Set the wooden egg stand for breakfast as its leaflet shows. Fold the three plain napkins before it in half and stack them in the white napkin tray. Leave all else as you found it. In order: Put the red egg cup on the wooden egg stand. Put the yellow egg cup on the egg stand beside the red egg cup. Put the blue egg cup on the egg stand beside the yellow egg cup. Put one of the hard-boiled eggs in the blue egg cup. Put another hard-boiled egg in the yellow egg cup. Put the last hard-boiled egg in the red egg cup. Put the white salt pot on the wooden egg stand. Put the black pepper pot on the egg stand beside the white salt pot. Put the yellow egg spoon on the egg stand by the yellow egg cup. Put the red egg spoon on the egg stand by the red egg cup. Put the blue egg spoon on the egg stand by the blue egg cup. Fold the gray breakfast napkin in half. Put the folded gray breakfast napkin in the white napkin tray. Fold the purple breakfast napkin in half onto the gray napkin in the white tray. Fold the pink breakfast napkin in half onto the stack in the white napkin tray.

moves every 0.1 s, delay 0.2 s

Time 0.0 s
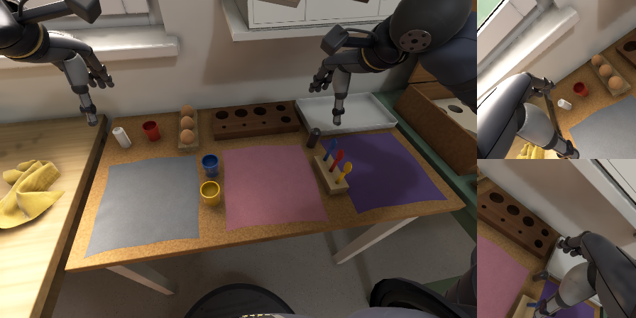C551 R550574351500600500483500599096t515488623i521606624m504606625r487607622l472604602e621562299 L436562338500600500517500401096t515512623i521394624m504394625r487393622l472396602e376545274 E490551

hold
E499490
E496465
E492432
E488402
E486384
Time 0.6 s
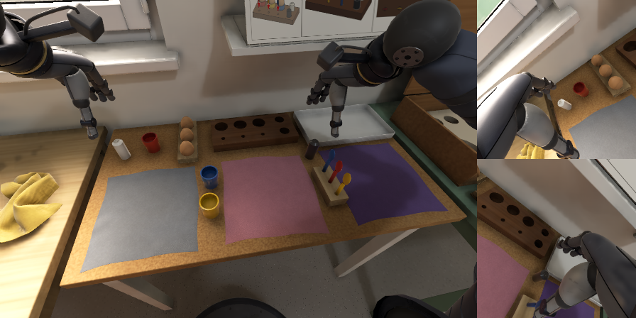C544 R548576350500600500481500598096t515488623i521606624m504606625r487607622l472604602e620564300 L434564336500600500518500402096t515512623i521394624m504394625r487393622l472396602e375547271 E489544

E486385
E489404
E493437
hold
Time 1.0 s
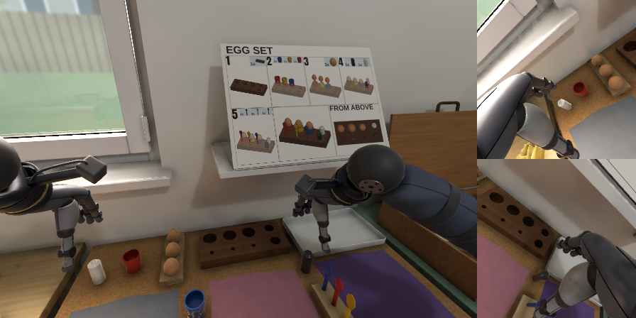C516 R541585350500600500476500597096t515488623i521606624m504606625r487607622l472604602e616573304 L429573329500600500524500403096t515512623i521394624m504394625r487393622l472396602e373556262 E486516

hold
hold
hold
hold
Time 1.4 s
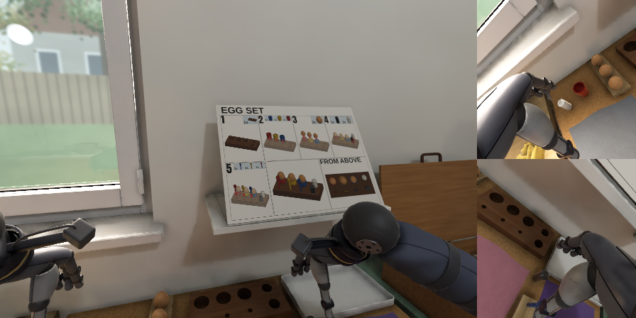C510 R540587351500600500475500597096t515488623i521606624m504606625r487607622l472604602e615575305 L428575329500600500525500403096t515512623i521394624m504394625r487393622l472396602e373558261 E485510

hold
E500501
E501514
E504541
E509574
E512603
E514617
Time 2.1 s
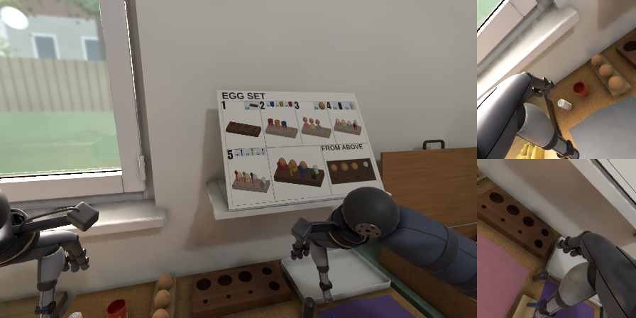C518 R542584350500600500476500597096t515488623i521606624m504606625r487607622l472604602e616572303 L429572330500600500524500403096t515512623i521394624m504394625r487393622l472396602e373555263 E486518

E514614
E511593
E507559
hold
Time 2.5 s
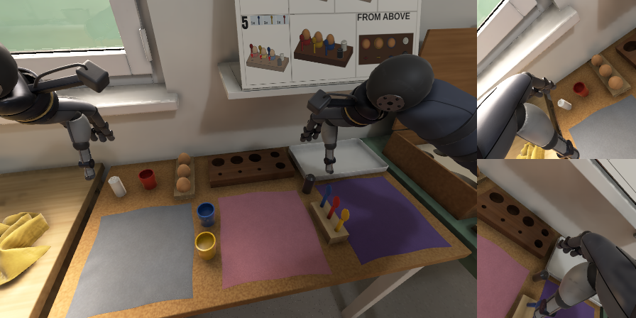C546 R548575350500600500482500598096t515488623i521606624m504606625r487607622l472604602e620563300 L435564336500600500518500402096t515512623i521394624m504394625r487393622l472396602e375546272 E489546

hold
hold
hold
hold
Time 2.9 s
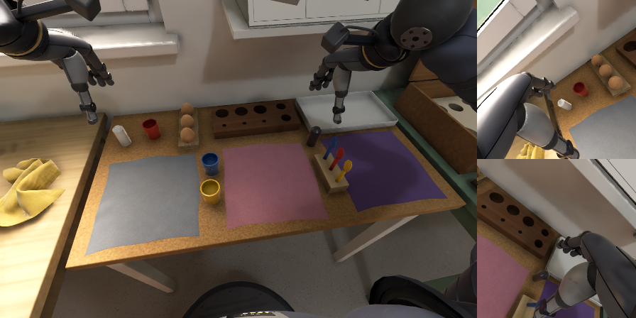C552 R550574351500600500483500599096t515488623i521606624m504606625r487607622l472604602e621562299 L436562338500600500517500401096t515512623i521394624m504394625r487393622l472396602e376545275 E490552

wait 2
Lr500501500
Li501500500m501500500r500518501l500505503
Li502500500r500547490l503533506
Li502500500m502500500r502562461l507560489
Lr503543450l507557460
Lr502517458l502529455
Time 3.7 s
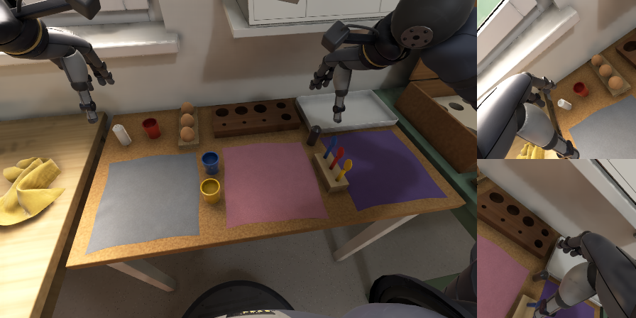C552 R550574351500600500483500599096t515488623i521606624m504606625r487607622l472604602e621562299 L436562338500600500517500401096t515512623i523395624m505394625r488443609l476432607e376545275 E490552

Lr501502481l501505470
Ll501499492
Lr500500498l501500498
Rr500499500 Ll501500498
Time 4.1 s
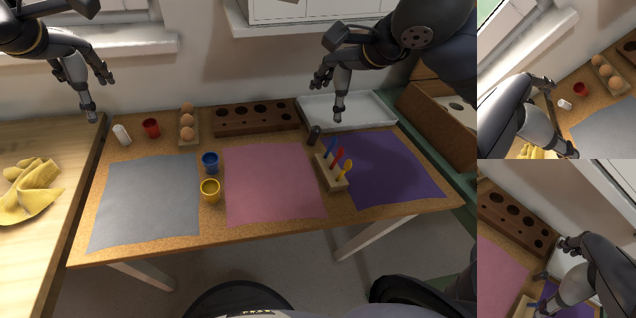C552 R550574351500600500483500599096t515488623i521606624m504606625r487607622l472604602e621562299 L436562338500600500517500401096t515512623i523394624m506394625r490460567l479462562e376545275 E490552

Ri501500500m501500500r500482501l500495503 Lr500500499l500499497
Ri502500500r501452490l503467506 Ll500500499
Ri502500500m502500500r502438461l507440489 Ll500500499
Rr502457449l507443460
Rl502472455
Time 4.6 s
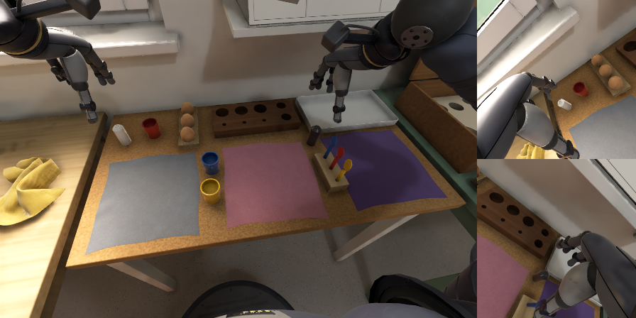C552 R550574351500600500483500599096t515488623i523605624m505606625r488556609l476568607e621562299 L436562338500600500517500401096t515512623i523394624m506394625r490460566l479461560e376545275 E490552

Rr501498481
Rl500502489
Rr500500496
hold
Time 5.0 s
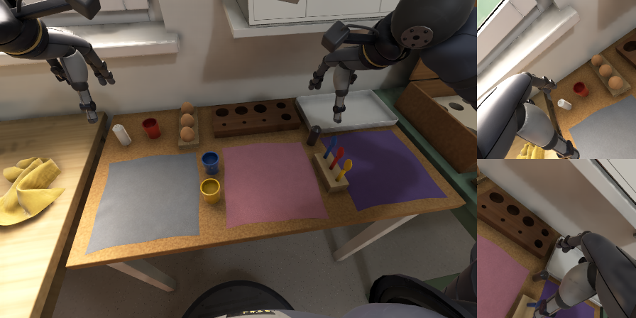C552 R550574351500600500483500599096t515488623i523606624m506606625r490540568l478540562e621562299 L436562338500600500517500401096t515512623i523394624m506394625r490460566l479461560e376545275 E490552

Re501497498 Le499498499
R500501500 L500501500
Re503492495 Le498495498
Re504489494 Le498492497
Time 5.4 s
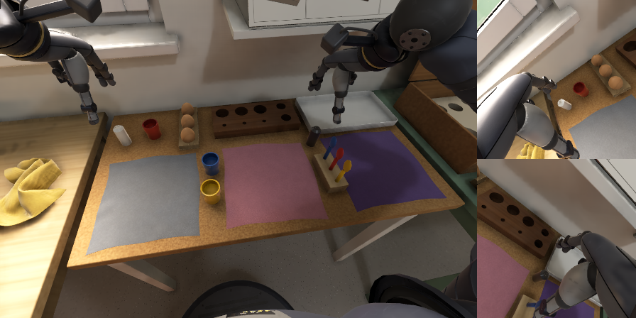C552 R550575351500600500483500599096t515488623i523606624m506606625r490540566l478539560e621563299 L436564338500600500517500401096t515512623i523394624m506394625r490460566l479461560e376546275 E490552

Re504488494 Le497490497
Re504488494 Le497491497
Re504486493 Le497490497
Re504485493 Le497490496
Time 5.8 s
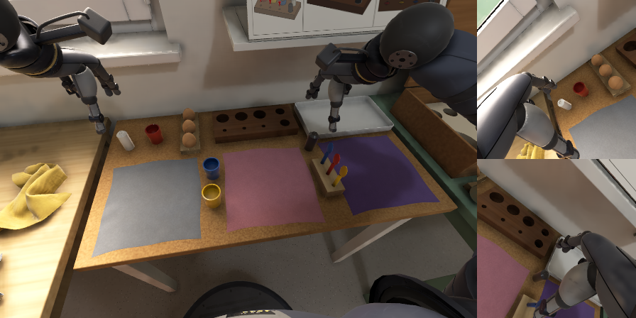C552 R550582351500600500483500599096t515488623i523606624m506606625r490540566l478539560e623564296 L436570338500600500517500401096t515512623i523394624m506394625r490460566l479461560e375548273 E490552

Re504484493 Le497489496
Re503485494 Le498489497
Re503486494 Le498489497
Re503485494 Le498489497
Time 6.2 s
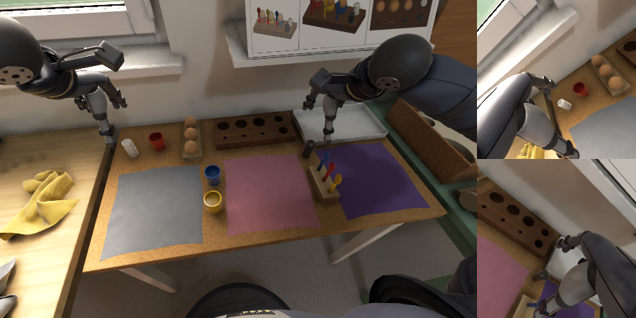C552 R550591351500600500483500599096t515488623i523606624m506606625r490540566l478539560e624566294 L436580338500600500517500401096t515512623i523394624m506394625r490460566l479461560e374552272 E490552

Re502484495 Le498489497
Re502486496 Le499490497
Re501489497 Le499491498
R500499500e501491497 L500499500e499493498
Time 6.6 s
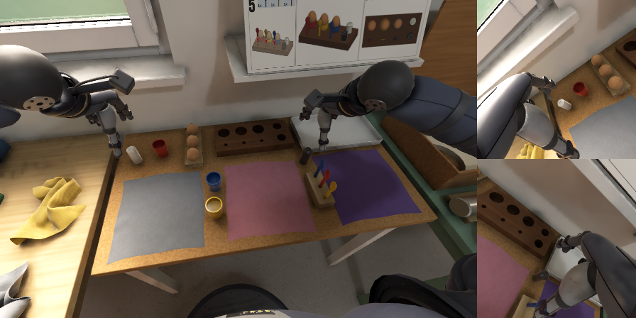C552 R550600351500600500483500599096t515488623i523606624m506606625r490540566l478539560e625568291 L436588338500600500517500401096t515512623i523394624m506394625r490460566l479461560e373556271 E490552

R500499500e501493498 Le500495499
Re501495499
L500499500
hold
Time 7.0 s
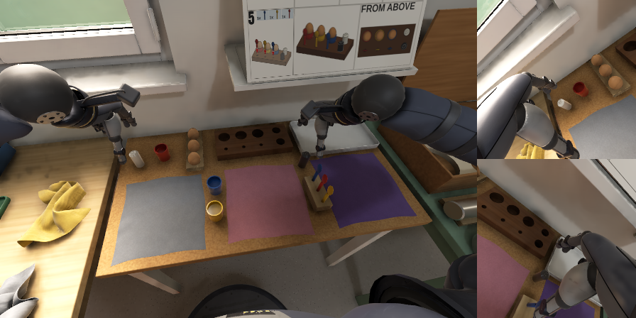C552 R550604351500600500483500599096t515488623i523606624m506606625r490540566l478539560e626569291 L436592338500600500517500401096t515512623i523394624m506394625r490460566l479461560e373558270 E490552

hold
L500500501t500494501i501510501m500507500
L500502502500500499500t500488501i501515501m500512500
L499506505500501498500t500488501i500513500m500512500
L498509510501502497500t500489500i500504500m500511500
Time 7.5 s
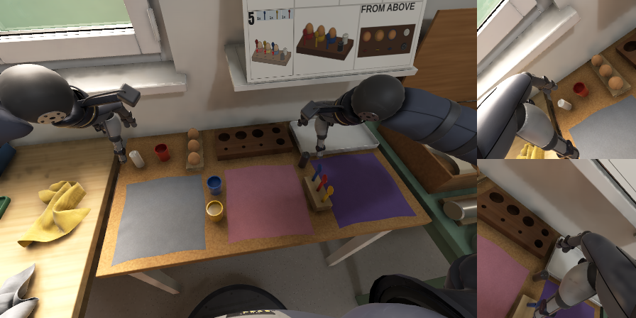C552 R550604351500600500483500599096t515488623i523606624m506606625r490540566l478539560e626569291 L436592339501600500517500401088t515506624i524404626m506401625r490460566l479461560e373558270 E490552

L498514515501502496500t500495500i500503500m500505500
L497518519501502495500t500498500m500501500
L497522522502503493500t500494500i500505500m500502500r500500499l500499499
L497524525502503492500t500499500i500501500m500501500r499500500l500499500
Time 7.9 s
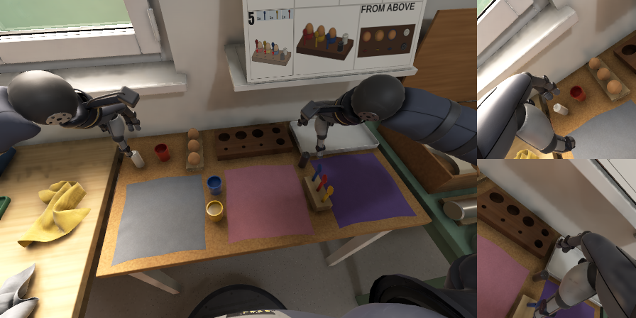C552 R550604351500600500483500599096t515488623i523606624m506606625r490540566l478539560e626569291 L435598345506600501514500401071t515497624i524411625m506410625r490460566l479461560e373562270 E490552

L496526527502503492500i500499500m500502500r499500500
L497527528503504492500r500500501l500500501
L497527527503504492500r501500500e505511504
L496526526502503493500
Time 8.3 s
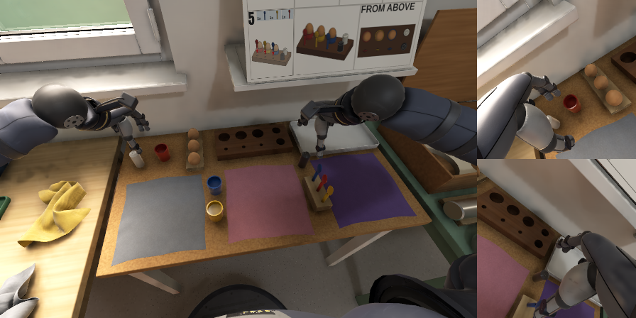C552 R550604351500600500483500599096t515488623i523606624m506606625r490540566l478539560e626569291 L434610357519598503508501400068t515495624i524412625m506411625r490460566l478461560e374568270 E490552

L497525524502503494500
L497525522502502494500
L498523519501501496500
L498520514501501498500
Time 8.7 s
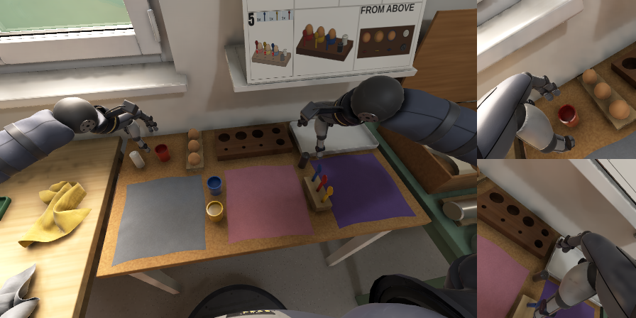C552 R550604351500600500483500599096t515488623i523606624m506606625r490540566l478539560e626569291 L433622368528596504504503400069t515495624i524411625m506412625r491460566l478461560e377574273 E490552

L499517511
L498515508501500499500
L499511506
L499507504
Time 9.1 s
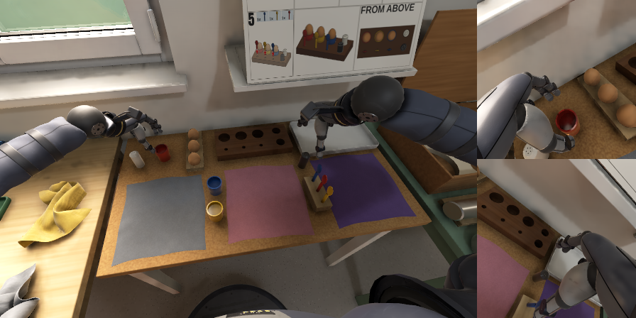C552 R550604351500600500483500599096t515488623i523606624m506606625r490540566l478539560e626569291 L433630373531595504503503400069t515495624i524411625m506412625r491460566l478461560e380578276 E490552

L500504502
L500503501
hold
hold
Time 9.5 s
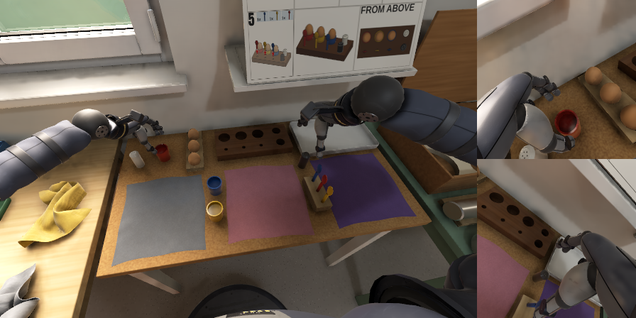C552 R550604351500600500483500599096t515488623i523606624m506606625r490540566l478539560e626569291 L432632374531595505503504400069t515495624i524411625m506412625r491460566l478461560e381579276 E490552

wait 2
L500501500
L500503500
L500505500
L500508500
L500511500
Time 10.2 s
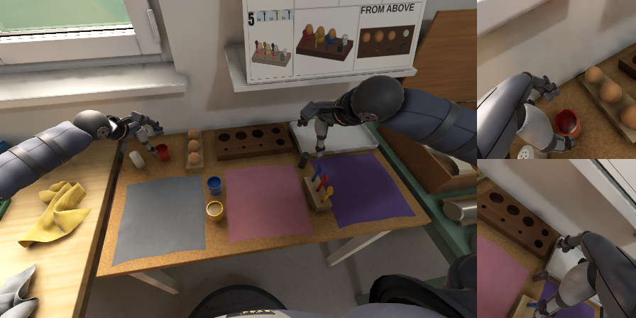C552 R550604351500600500483500599096t515488623i523606624m506606625r490540566l478539560e626569291 L432633374531595505503504400069t515495624i524411625m506412625r491460566l478461560e382579277 E490552

L500512500
L500513500
L501513500
L501511500
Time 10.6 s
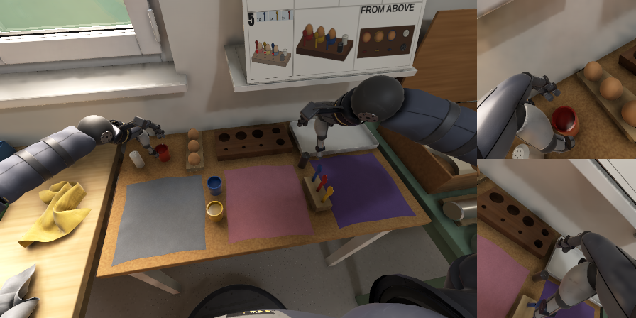C552 R550604351500600500483500599096t515488623i523606624m506606625r490540566l478539560e626569291 L432638374531595504503504400069t515495624i524411625m506412625r491460566l478461560e383582277 E490552

L500509500
L500507500
hold
L500501500
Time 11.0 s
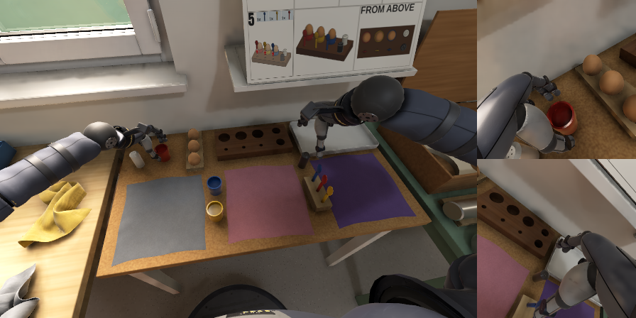C552 R550604351500600500483500599096t515488623i523606624m506606625r490540566l478539560e626569291 L433643374531595504503504400069t515495624i524411625m506412625r491460566l478461560e384584277 E490552

hold
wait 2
Lt500495500i500505500m500505500
hold
Lt500495500i500505500m500505500
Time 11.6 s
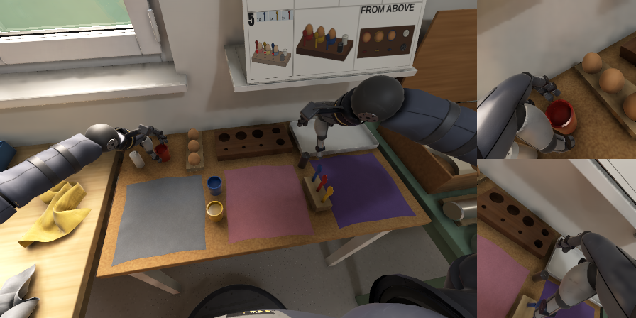C552 R550604351500600500483500599096t515488623i523606624m506606625r490540566l478539560e626569291 L433643375531595505503504400069t515495624i524411625m506412625r491460566l478461560e384584277 E490552

Lt500495500i500505500m500505500
Lt500495500i500505500m500505500
Li500505500m500505500
Lt500496500i500505500m500505500
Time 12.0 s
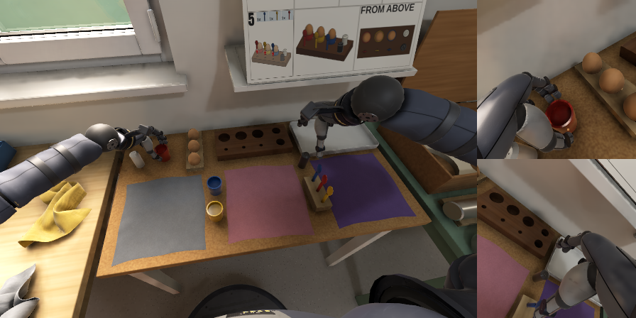C552 R550604351500600500483500599096t515488623i523606624m506606625r490540566l478539560e626569291 L433643375531595505503504400055t515489624i524419625m506419625r491460566l478461560e384584277 E490552

Lt500496500i500505500m500505500
Lt500496500i500505500m500505500
Lt500496500i500505500m500505500
Lt500501500i500501500m500502500
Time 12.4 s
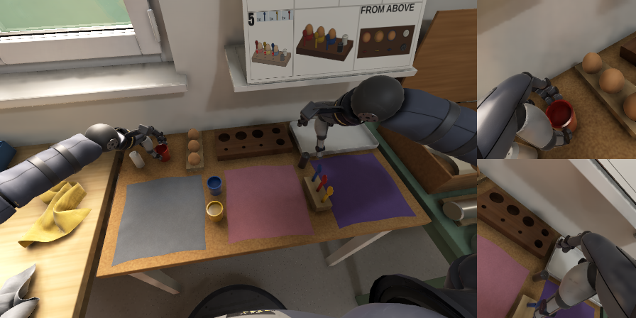C552 R550604351500600500483500599096t515488623i523606624m506606625r490540566l478539560e626569291 L433643375531595505503504400044t515484624i524425625m506425625r491460566l478461560e384584277 E490552

Lt500495499i500502499m500502499l500500499
Lt500489498i499504499m500504498r500500497l500500497
Lt501484498i499506499m500506498l501500497
Lr500500497
Li499508499m500507498r500500497l501499498
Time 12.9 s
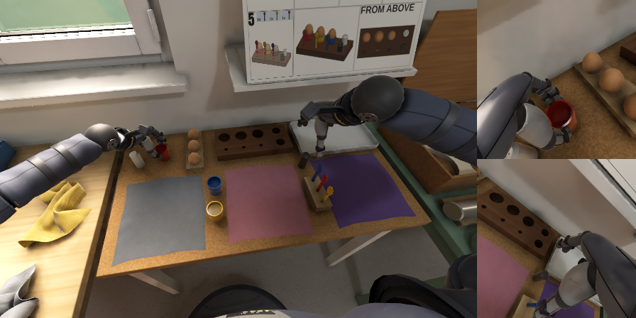C552 R550604351500600500483500599096t515488623i523606624m506606625r490540566l478539560e626569291 L433643374531595504503504400040t515482624i524427625m506427625r491460564l479461557e384584277 E490552

Lm500508498l501500498
Lr499500497l500500498
Lr499500497l500500498
hold
Lt501485497m500507498r500499497l500499498
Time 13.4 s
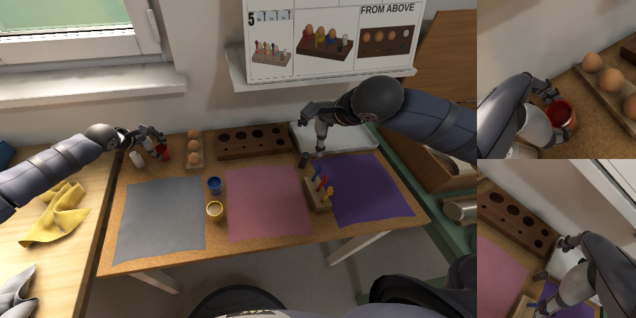C552 R550604351500600500483500599096t515488623i523606624m506606625r490540566l478539560e626569291 L433643375531595505503504400040t515482624i524427625m506427625r490460559l479460554e384584277 E490552

hold
L500499499e498495501
L500497499r500499499l500499498e498495501
L500494500
L501490500
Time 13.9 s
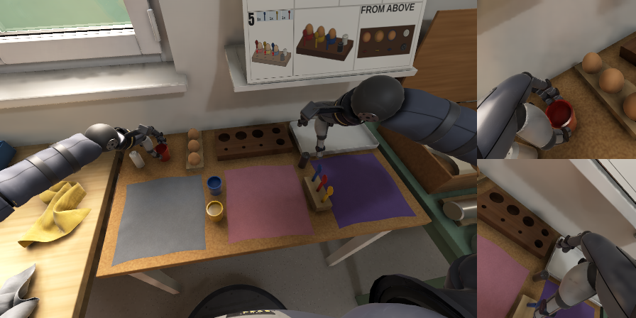C552 R550604351500600500483500599096t515488623i523606624m506606625r490540566l478539560e626569291 L433643374531595505503504400040t515482624i524427625m506427625r490459557l478459552e383582277 E490552

L502485501r500498499
L503481501
L505479501
L509478502
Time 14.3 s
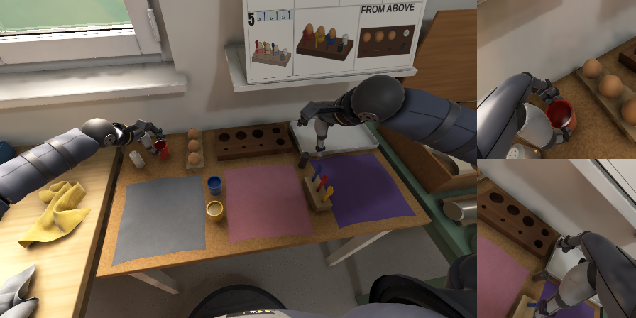C552 R550604351500600500483500599096t515488623i523606624m506606625r490540566l478539560e626569291 L433637375531595505503504400040t515482624i524427625m506427625r490457556l478458551e382580277 E490552

L513477504
L518480506
L524484508
L529490509
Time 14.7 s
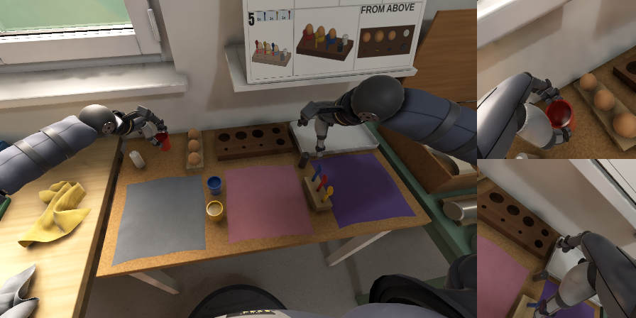C552 R550604351500600500483500599096t515488623i523606624m506606625r490540566l478539560e626569291 L439627376531595505503504400040t515482624i524427625m506427625r490457556l478458551e384578280 E490552

L533494510e518498520
L536497511
L538499512
L538501511
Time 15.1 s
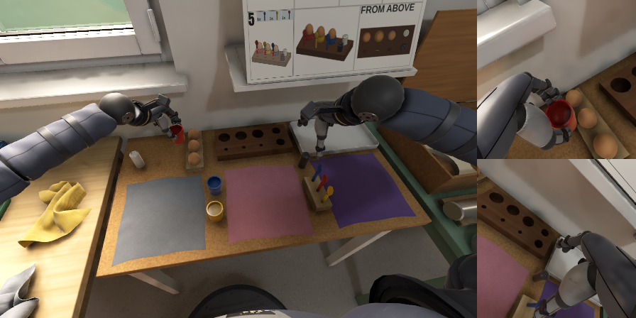C552 R550604351500600500483500599096t515488623i523606624m506606625r490540566l478539560e626569291 L453624381531595504503504400040t515482624i524427625m506427625r490457556l478458551e392577289 E490552

L536502511
L534504511
L531506511e526501516
L529508510
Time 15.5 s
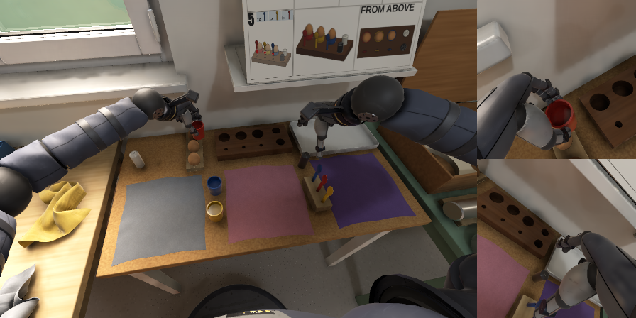C552 R550604351500600500483500599096t515488623i523606624m506606625r490540566l478539560e626569291 L469626386531595504503504400040t515482624i524427625m506427625r490457556l478458551e404580297 E490552

L526508510
L523509508
L520508507
L515507506
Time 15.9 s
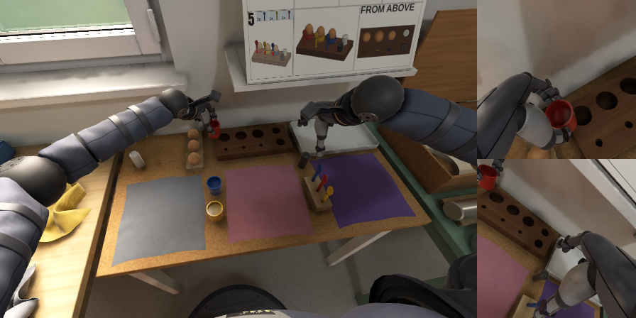C552 R550604351500600500483500599096t515488623i523606624m506606625r490540566l478539560e626569291 L481629390531595504503503400040t515482624i524427625m506427625r490457556l478458551e414581302 E490552

L511507504
L507506503
L504504502
L502502501
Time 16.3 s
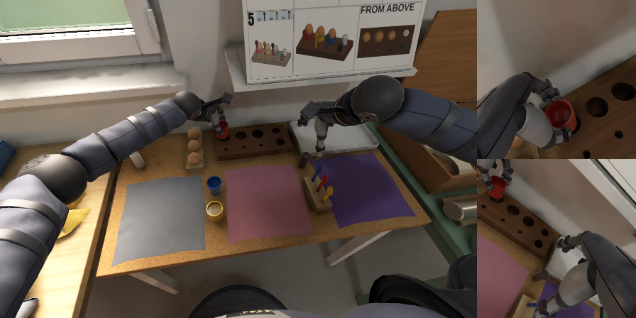C552 R550604351500600500483500599096t515488623i523606624m506606625r490540566l478539560e626569291 L487633392531595504503504400040t515482624i524427625m506427625r490457556l478458551e421582304 E490552

L501502500
hold
hold
hold
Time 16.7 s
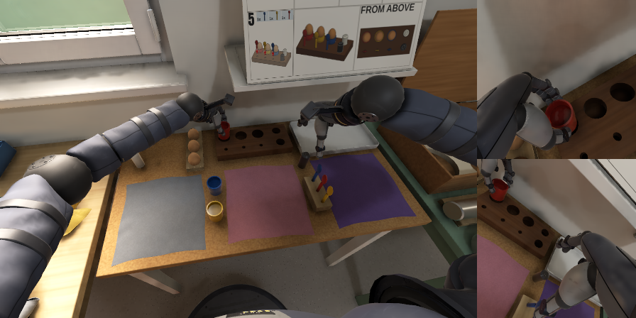C552 R550604351500600500483500599096t515488623i523606624m506606625r490540566l478539560e626569291 L487634393531595505503504400040t515482624i524427625m506427625r490457556l478458551e421583304 E490552

hold
L500500500
hold
L500501500
L500503500
L500504500
L500505500
L500506500
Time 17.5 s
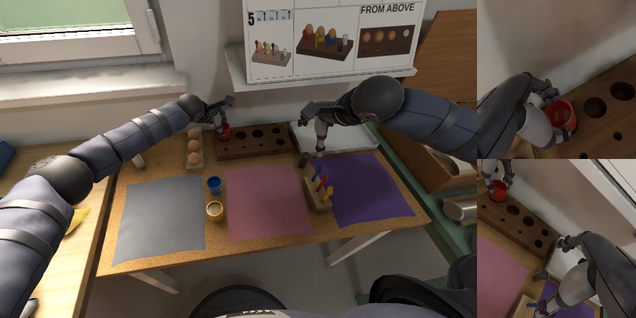C552 R550604351500600500483500599096t515488623i523606624m506606625r490540566l478539560e626569291 L487635393531595504503504400040t515482624i524427625m506427625r490457556l478458551e422583304 E490552

L500506500
L499506500
L499507499
L500508499
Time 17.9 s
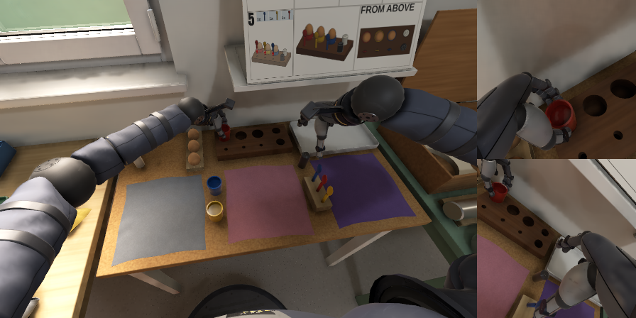C552 R550604351500600500483500599096t515488623i523606624m506606625r490540566l478539560e626569290 L487638393531595505503504400040t515482624i524427625m506427625r490457556l478458551e423585303 E490552

L500507500
L500505500
L500504500
hold
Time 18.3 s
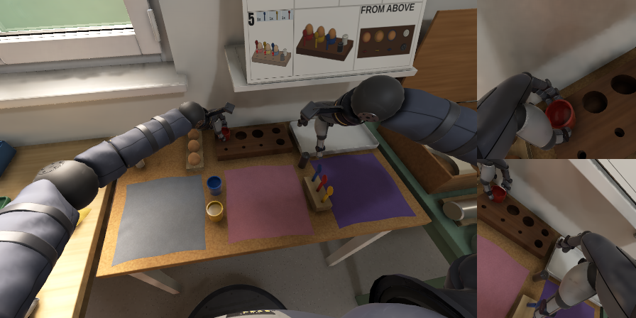C552 R550604351500600500483500599096t515488623i523606624m506606625r490540566l478539560e626569291 L487641393531595504503504400040t515482624i524427625m506427625r490457556l478458551e423586303 E490552

L500501500
L500502500
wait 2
R500500500 Lt500493499i500504499m500503499
Lt499500500i500501500m500501500
Lt500501500i500498500m500498500
Lt500502500i500497500m500497500
Lt500503500i500496500m500496500
